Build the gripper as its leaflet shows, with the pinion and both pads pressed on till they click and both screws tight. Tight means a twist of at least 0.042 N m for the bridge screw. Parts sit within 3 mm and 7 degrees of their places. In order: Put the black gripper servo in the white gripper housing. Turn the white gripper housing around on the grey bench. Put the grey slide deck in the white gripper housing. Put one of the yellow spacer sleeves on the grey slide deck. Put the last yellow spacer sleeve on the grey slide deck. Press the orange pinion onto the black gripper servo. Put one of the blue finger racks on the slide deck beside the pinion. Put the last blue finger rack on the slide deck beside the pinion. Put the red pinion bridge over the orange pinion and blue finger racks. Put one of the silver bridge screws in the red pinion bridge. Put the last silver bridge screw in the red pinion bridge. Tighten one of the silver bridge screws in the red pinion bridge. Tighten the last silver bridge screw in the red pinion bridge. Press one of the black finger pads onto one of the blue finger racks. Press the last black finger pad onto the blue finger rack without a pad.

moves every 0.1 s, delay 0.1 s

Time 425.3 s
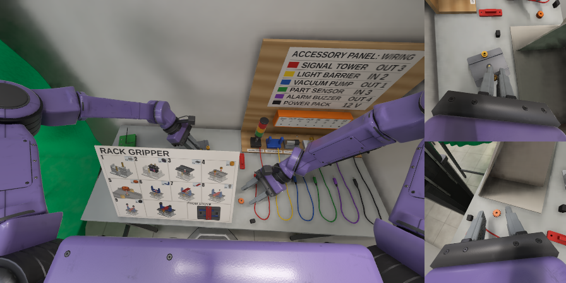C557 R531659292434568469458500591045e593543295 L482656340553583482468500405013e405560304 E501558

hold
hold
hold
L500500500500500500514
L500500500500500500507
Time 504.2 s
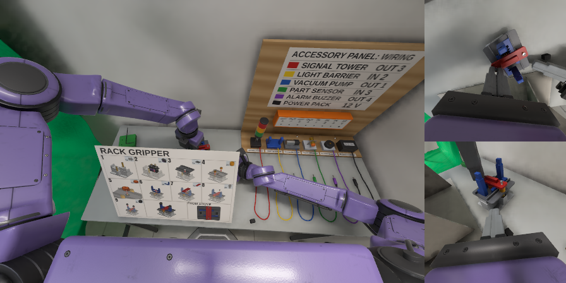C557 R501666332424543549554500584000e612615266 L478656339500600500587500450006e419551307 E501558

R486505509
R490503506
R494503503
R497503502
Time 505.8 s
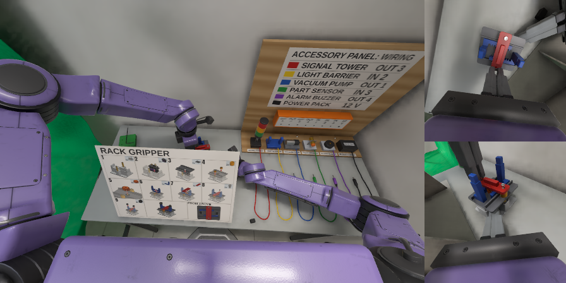C557 R495669336424542549554500584000e606619269 L477656341500600500519500402006e418552307 E501558

L502501506500576500500
L502501505500556500500
L502501503500534500514
L501501501500515500507
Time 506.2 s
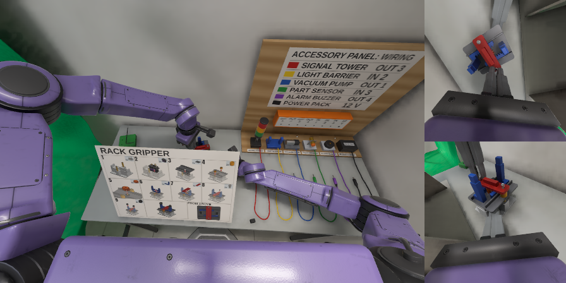C557 R495669336424542549554500584000e606619269 L477656342500600500448500414006e418553308 E501558

hold
hold
L500500501500496500500
L499501499500477500500e503497500
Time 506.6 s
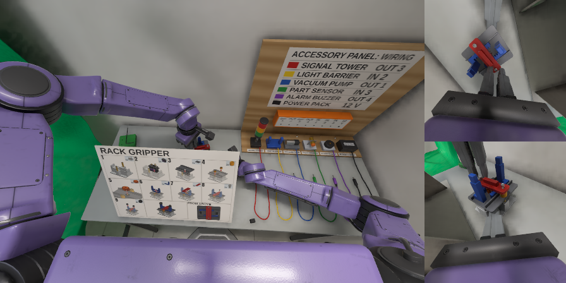C557 R495669336424542549554500584000e606619269 L478656342500600500441500419013e418553308 E501558

L499501497500454500500
L499501495500435500500
L499500495500426500500
L500500494500422500500
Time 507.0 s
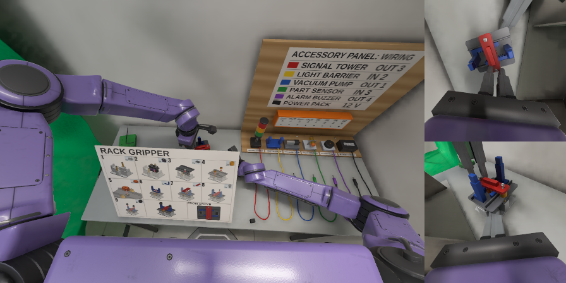C557 R495669336424542549554500584000e606619269 L477657341500600500493500400013e418552308 E501558

L501500494500421500500
L503500495500421500500
L504500496500424500500e504497500
L503501497500444500500
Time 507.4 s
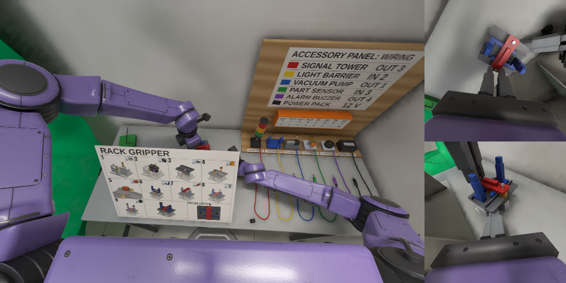C557 R495669336424542549554500584000e606619269 L478656339500600500561500421013e418552308 E501558

L502502498500466500500
L501503499
L500503500
hold
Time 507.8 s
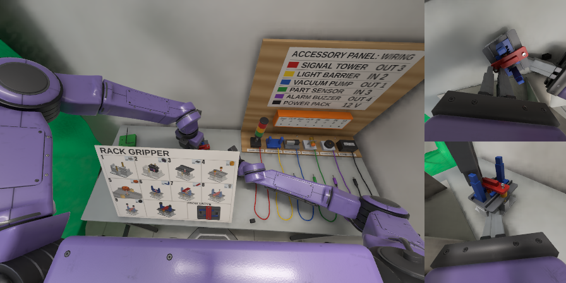C557 R495668336424542549554500584000e606619269 L479657339500600500587500451013e419551308 E501558

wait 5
L500501501
L499500501500504500487
L498500502500524500500
L497500503500546500500
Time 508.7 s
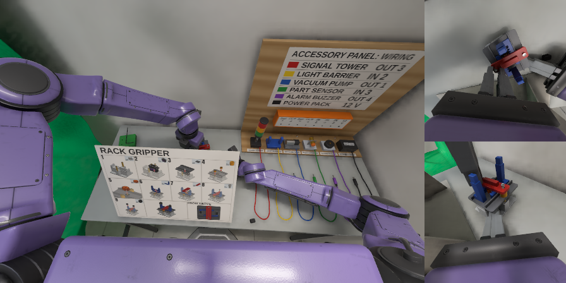C557 R495668336424542549554500584000e606619269 L478657339500600500586500449006e419551308 E501558

L496500505500565501500
L497500506500574501500
L498500507500578501500
L499500507499579500500
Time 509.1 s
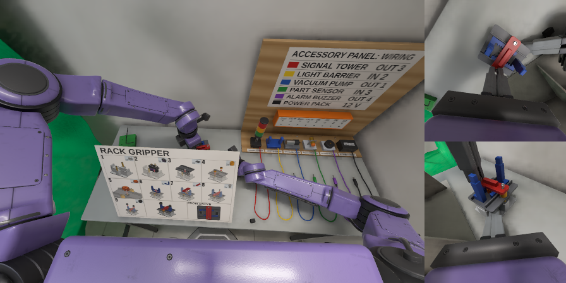C557 R495668336424542549554500584000e606619269 L478657340500600500539500408006e418552308 E501558

L500500507499579500500
L501500506499575500500
L502500505500556500500
L501500503500530500514
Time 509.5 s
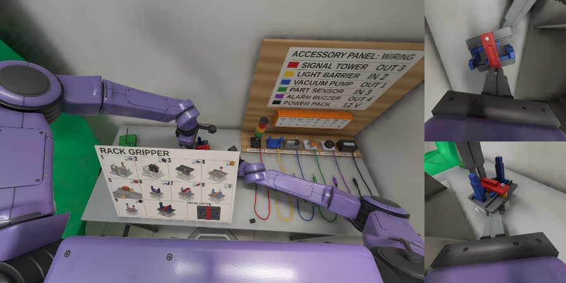C557 R495668336424542549554500584000e606619269 L477657342500600500468500405006e418553308 E501558

L500500500500492500506e501498500
L499500497500460500500
L498500495500437500500
L499500494500426500500
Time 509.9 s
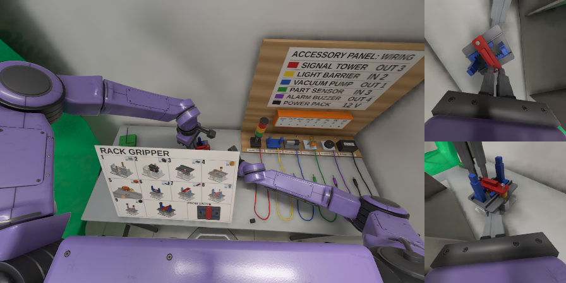C557 R495669336424542549554500584000e606619269 L478657342500600500465500406012e418553308 E501558

L500500494501422500500e500496499
L502500494501421500500e502496499
L503501495501421500500e504497500
L504501496500425500500e502498500
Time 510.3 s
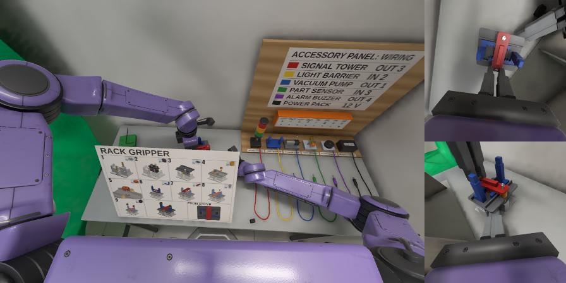C557 R495669336424542549554500584000e606619269 L478657340500600500544500410012e419552308 E501558

L503500497500444500500
L501500499500470500488
L499500501500508500500
L497500503500541500500
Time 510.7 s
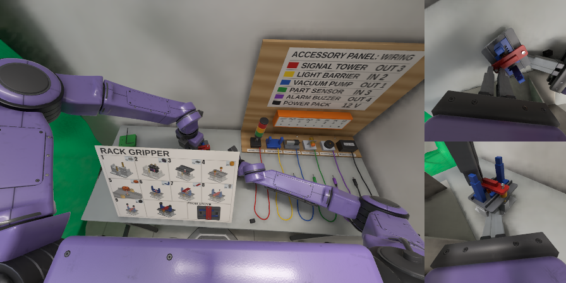C557 R495669336424542549554500584000e606619269 L478657339500600500584500446006e419552308 E501558

L496500505500563500500
R500504499 L497500506500574500500
L498500506500577500500
L499500507499579500500
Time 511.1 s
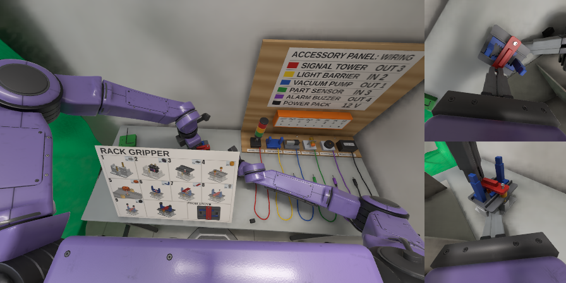C557 R495669336424542549554500584000e606620269 L478657340500600500538500408006e418552308 E501558

L500500507499579500500
L501500506499576500500
L501500505500556500500
L501500503500530500515
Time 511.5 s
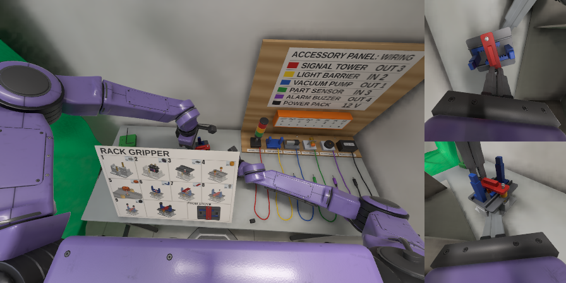C557 R495669336424542549554500584000e606620269 L477657342500600500459500409006e418553308 E501558

L500500500500492500506e503498500
L499500497500459500500
L498501495500437500500
L499500494500426500500
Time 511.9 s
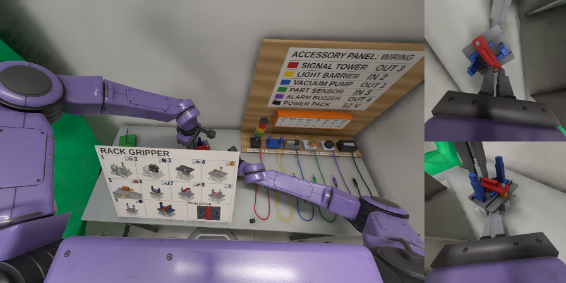C557 R495668336424542549554500584000e606620269 L478657342500600500465500406012e419553308 E501558

L500500494501422500500
L501500494501421500500
L503500495501421500500e502497500
L504500496500425500500e503497500
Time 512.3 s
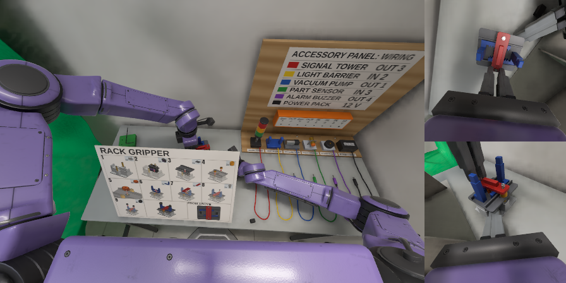C557 R495668336424542549554500584000e606619269 L477657340500600500534500406012e418552308 E501558

L503500497500444500500
L502501499500470500488
L499501501500508500500
L497501503500540500500
